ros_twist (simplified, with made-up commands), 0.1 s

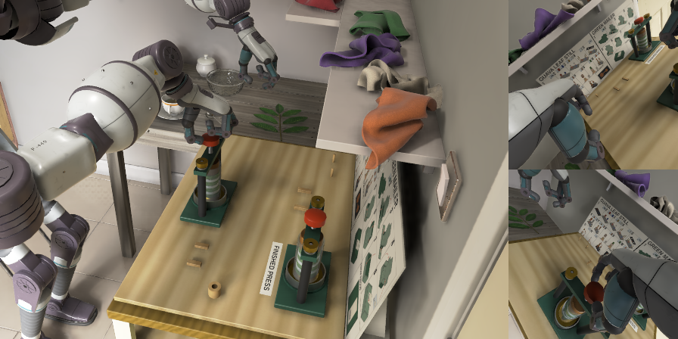R 623 29 215, -1 1 -100, 89 45 0, 20, tips 13 32 135, 34 88 136, 8 56 87. L 670 345 231, 1 -1 -100, -95 32 -1, 21, tips 25 -29 133, 25 -87 135, 9 -55 92. Base. Camera 936 -907 841, -16 80 -58, 97 24 6

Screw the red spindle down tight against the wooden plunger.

right_twist: {linear: {x: 0.000, y: 0.000, z: 0.000}, angular: {x: 0.00, y: 0.00, z: 0.00}}
right_gripper: {position: 0.007}
right_thumb: {thumb_x: 0.021, thumb_y: -0.004, thumb_z: -0.003}
right_index: {index_x: -0.018, index_y: 0.004, index_z: -0.005}
right_middle: {middle_x: 0.000, middle_y: 0.000, middle_z: 0.000}
left_twist: {linear: {x: 0.000, y: 0.000, z: 0.000}, angular: {x: 0.00, y: 0.00, z: 0.00}}
left_gripper: {position: 0.021}
left_thumb: {thumb_x: 0.000, thumb_y: 0.000, thumb_z: 0.000}
left_index: {index_x: 0.000, index_y: 0.000, index_z: 0.000}
left_middle: {middle_x: 0.000, middle_y: 0.000, middle_z: 0.000}
cmd_vel: {linear: {x: 0.000, y: 0.000}, angular: {z: 0.00}}
